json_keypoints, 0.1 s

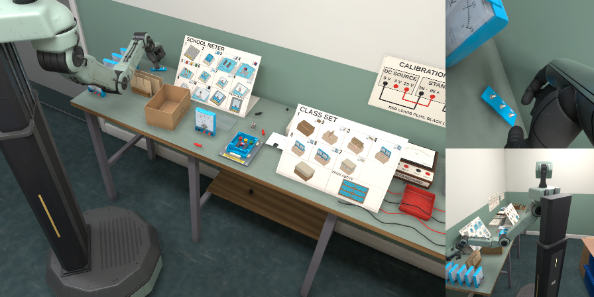R 452 680 853, 34 -3 -94, 21 98 4, 24, tips 22 27 129, 22 86 131, 8 52 89, -13 49 80. Base. Camera 282 -1187 1947, 21 70 -68, 96 -26 2
{"arm": {"points": [411.5, 683.7, 965.8, 447.3, 658.7, 851.9, 456.5, 701.3, 853.8], "thumb": [22.0, 26.5, 128.8], "index": [22.5, 86.3, 130.7], "middle": [8.1, 52.1, 89.4], "ring": [-13.4, 48.7, 79.7]}, "base": [0.0, 0.0, 0.000]}

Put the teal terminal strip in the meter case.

{"arm": {"points": [412.6, 690.8, 959.6, 448.3, 665.8, 845.7, 457.6, 708.5, 847.6], "thumb": [22.0, 26.3, 128.8], "index": [22.5, 85.6, 130.6], "middle": [8.1, 52.1, 89.5], "ring": [-13.4, 48.7, 79.8]}}
